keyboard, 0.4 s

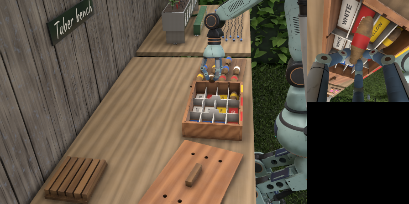R 215 704 1395, -6 96 -28, 95 -2 -30, 23, tips 0 -25 149, 16 11 148, -10 9 147. Base. Camera 846, -4 50 86, 100 9 0

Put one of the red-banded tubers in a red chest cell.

> a2 f51 s2 x15
